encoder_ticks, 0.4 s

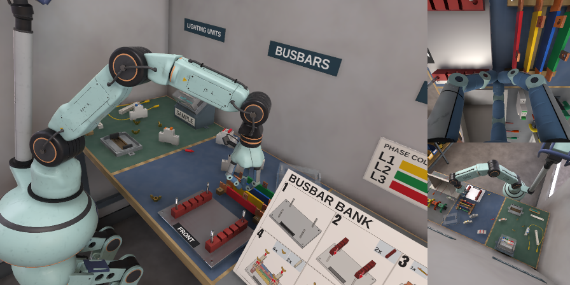R joints 56 29 69 10 75 -29, 330 -470 121, 0 -1 -100, 87 -49 1, 1, tips 0 -10 143, 6 3 141, -7 4 142. Torso joints 152. Base. Camera -229 -891 654, 61 62 -50, 74 -66 9
2686,2382,2838,2159,2896,1720,1,0,-10,143,6,3,141,-7,4,142,152,0,0,2048

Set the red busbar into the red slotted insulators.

2621,2411,2836,2151,2867,1448,19,0,-17,147,15,9,146,-15,9,147,152,0,0,2048
